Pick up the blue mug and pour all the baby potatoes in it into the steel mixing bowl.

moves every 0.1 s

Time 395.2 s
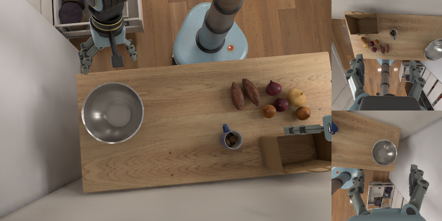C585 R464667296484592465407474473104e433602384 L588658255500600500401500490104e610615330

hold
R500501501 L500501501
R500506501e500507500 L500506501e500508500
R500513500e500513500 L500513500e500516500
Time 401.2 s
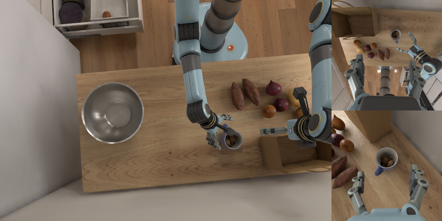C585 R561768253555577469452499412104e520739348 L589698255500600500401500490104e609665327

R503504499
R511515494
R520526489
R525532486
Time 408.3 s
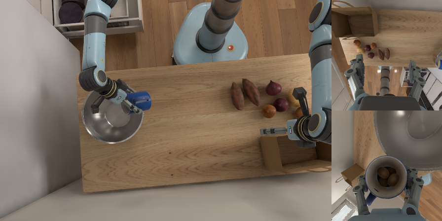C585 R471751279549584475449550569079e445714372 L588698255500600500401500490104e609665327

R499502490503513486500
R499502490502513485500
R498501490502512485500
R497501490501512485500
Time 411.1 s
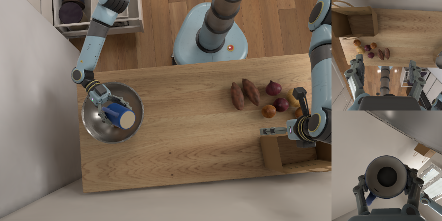C585 R458748266568489427568545557079e453725374 L588698255500600500401500490104e609665327

R502496501496497504500
R504494501492495508500
R507493500489493511500
R510494499488493512500
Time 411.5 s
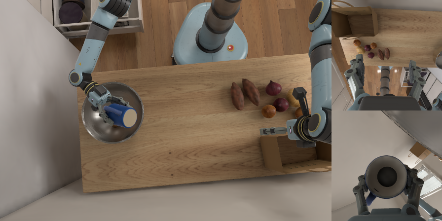C585 R460746266574489434558559556079e454725370 L588698255500600500401500490104e609665327

R514494499488492512500
R517494499488492513500
R520495498487492513500
R523496497487492513500
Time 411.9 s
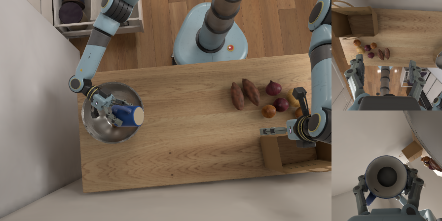C585 R467745265583493445539578549079e456723364 L588698255500600500401500490104e609665327

R526497496488492512500
R528497496488492512500
R531498496487492512500
R533500495487492513500
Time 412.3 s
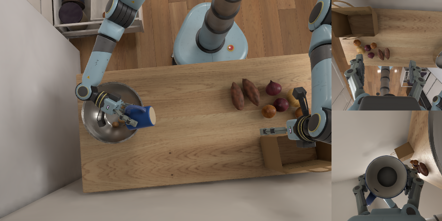C585 R479744263589499455519591536079e459724360 L588698255500600500401500490104e609665327

R535501494488492513500
R536501494488492513500
R537502494488493512500
R538502494488493512500
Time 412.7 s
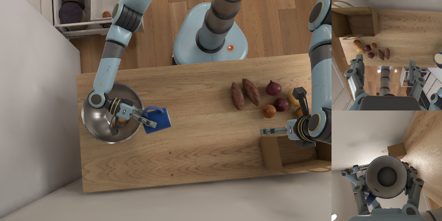C585 R494745261593509464499598520079e465726356 L588698255500600500401500490104e609665327

R540503493487492512500
R541504493487492513500
R542506493488492513500
R541506493488492512500
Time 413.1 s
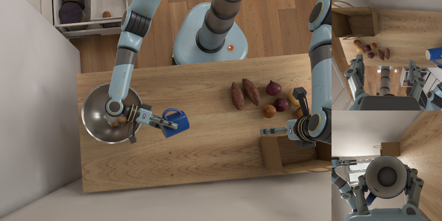C585 R511747258594520473479598501079e472729352 L588698255500600500401500490104e609665327

R541507493488492512500
R542508493488492513500
R542508493488492513500
R541509493488492512500
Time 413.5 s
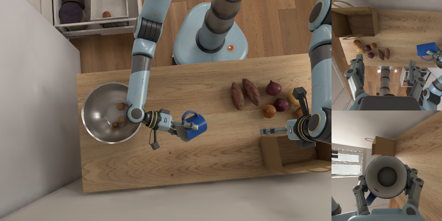C585 R529751255592533479463591480079e483731347 L588698255500600500401500490104e609665327

R540510492487492512500
R540511492487493512500
R539511493488493513500
R537512493488493513500
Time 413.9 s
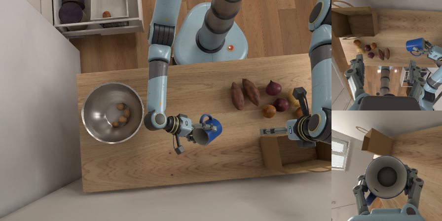C585 R545756252587546481451577460079e496732342 L588698255500600500401500490104e609665327

R536513493488492513500
R534514493488492512500
R532515494488492512500
R530515494487492512500
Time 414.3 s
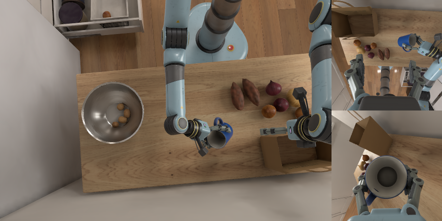C585 R559763249580557482445559441079e508732339 L589698255500600500401500490104e609665327

R528516495487493513500
R526516495488493513500
R523516495488493513500
R521517496488492513500
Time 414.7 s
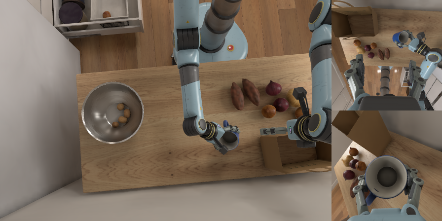C585 R569770246571567478443536426079e518730338 L589698255500600500401500490104e609665327

R517518497487492513500
R514519497487492512500
R510519498488492512500
R507520499488493512500
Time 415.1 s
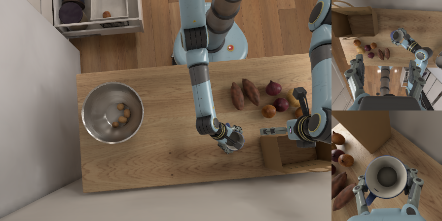C585 R575778245561575473448512415079e526730338 L589698255500600500401500490104e609665327

R504521500490494510500
R501522500493496507500
R500518500497498504500
R499513500
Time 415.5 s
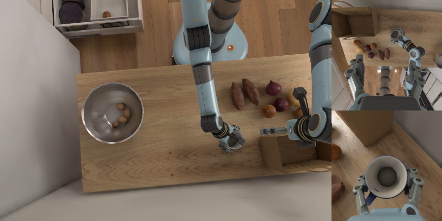C585 R576787245556577470452500412079e528731339 L588698255500600500401500490104e609665327

R499506501
hold
R500499501
hold
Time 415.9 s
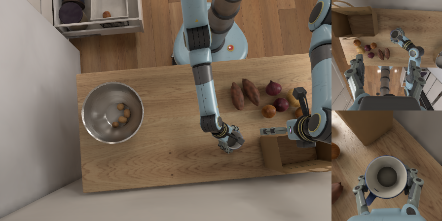C585 R576788245556577470452500412079e528730339 L588698255500600500401500490104e609665327

hold
R500499501500500500519
hold
hold
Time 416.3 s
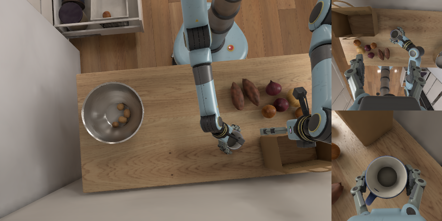C585 R576788245556577470452500412097e528730339 L589698255500600500401500490104e609665327

hold
R499499501
R492490504
R485478509
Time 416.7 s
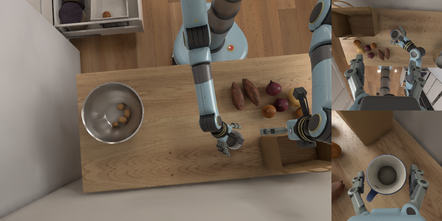C585 R574785246555577470452500412104e528731340 L589698255500600500401500490104e609665327

R477466514
R473460517
R470456518
R470456518
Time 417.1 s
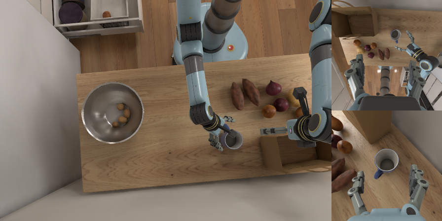C585 R562769252555577469451500413104e522738347 L589698255500600500401500490104e609665327

R471459517
R475465515
R485478509
hold
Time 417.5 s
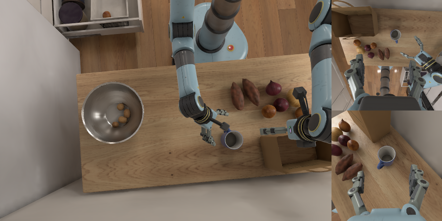C585 R554757257555577469451500413104e514740349 L588698255500600500401500490104e609665327

R500499501
hold
hold
hold
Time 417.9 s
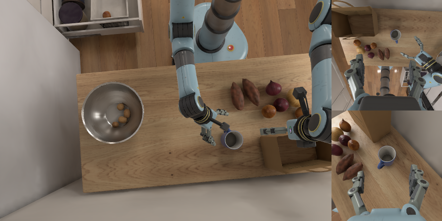C585 R554758257556577470452500412104e514740349 L588698255500600500401500490104e609665327

hold
hold
hold
hold
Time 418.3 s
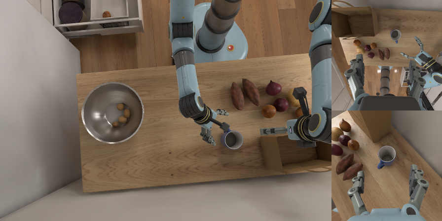C585 R554758257556577470452500412104e514740349 L589698255500600500401500490104e609665327

done
